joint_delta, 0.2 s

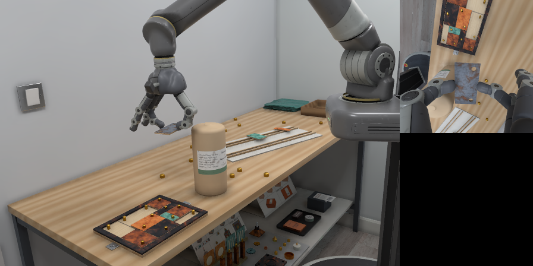R joints -37 34 -24 91 -4 70 3, 615 192 219, -1 -1 -100, 97 -23 0, 42, tips 0 -34 158, 30 110 168, 0 31 160, -30 110 168. Torso joints 714. Base. Camera 268 1203 510, 24 -93 -28, -97 -23 -5

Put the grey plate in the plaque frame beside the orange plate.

R485573510443533479570485t500502499i500501499m500496499r500500500 B500500500
